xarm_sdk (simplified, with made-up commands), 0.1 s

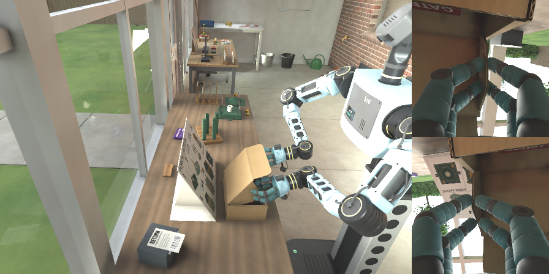R 445 -111 150, 95 -4 -30, 7 99 8, 2, tips 19 -17 129, 19 2 127, -19 6 130, -19 -13 130. L 475 98 140, 95 12 -30, -16 98 -9, 0, tips 19 13 129, 19 0 129, -19 -4 129, -19 10 131. Base. Camera 657 891 864, 2 -86 -51, -100 -3 2
right.set_servo_cartesian([445.1, -110.8, 149.6, 164.7, 71.8, 161.4])
right.set_gripper_position(17)
right.move_thumb(19.0, -16.8, 129.1)
right.move_index(18.6, 1.5, 127.0)
right.move_middle(-18.6, 5.8, 129.9)
right.move_ring(-18.6, -12.8, 130.4)
left.set_servo_cartesian([475.4, 98.5, 139.9, -163.5, 71.9, -155.2])
left.set_gripper_position(0)
left.move_thumb(18.6, 13.2, 129.5)
left.move_index(18.6, -0.4, 129.1)
left.move_middle(-18.6, -3.7, 129.2)
left.move_ring(-18.6, 9.7, 130.5)
base.move(0.0, 0.0, 0.0)

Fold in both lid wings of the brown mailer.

right.set_servo_cartesian([434.6, -147.7, 158.0, 173.2, 68.7, 172.2])
right.set_gripper_position(21)
right.move_thumb(19.0, -13.9, 129.6)
right.move_index(18.6, 7.0, 128.0)
right.move_middle(-18.6, 10.8, 129.9)
right.move_ring(-18.6, -13.0, 130.0)
left.set_servo_cartesian([475.4, 98.5, 139.5, -164.2, 71.8, -156.0])
left.move_thumb(18.7, 1.0, 124.3)
left.move_index(18.6, 17.2, 118.0)
left.move_middle(-18.6, 14.3, 118.7)
left.move_ring(-18.6, -14.7, 117.1)
base.move(0.1, -0.2, 0.0)
